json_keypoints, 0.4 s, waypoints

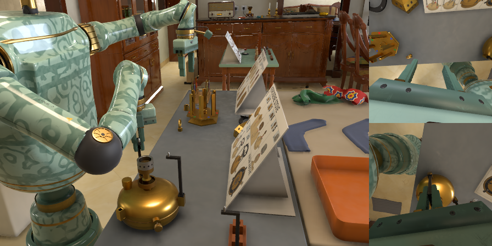R 307 11 172, 1 1 -100, 88 47 1, 8. L 394 365 316, 0 0 -100, -29 -96 0, 62. Base. Camera 604 -757 571, -18 91 -38, 98 18 -4
{"right": {"points": [306.1, 9.6, 291.6, 294.6, 4.4, 171.4, 319.1, 17.3, 171.7]}, "left": {"points": [393.3, 364.3, 435.6, 381.8, 325.4, 315.4, 405.4, 403.9, 315.7]}, "base": [0.0, 0.0, 0.000]}

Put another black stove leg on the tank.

{"right": {"points": [306.0, 9.5, 284.7, 298.0, 6.0, 164.6, 315.7, 15.4, 164.8]}, "left": {"points": [393.4, 364.2, 435.5, 381.8, 325.3, 315.4, 405.5, 403.9, 315.7]}}
